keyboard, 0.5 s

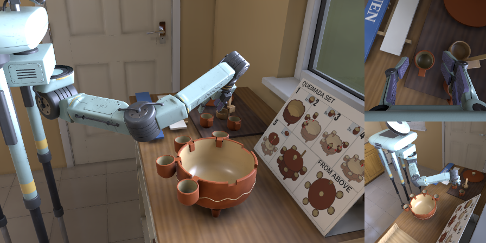R 112 526 1119, -27 84 46, 87 1 49, 70. Base. Camera 629, 0 47 88, 100 -1 0

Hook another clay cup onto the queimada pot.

> a4 f25 w4 q2
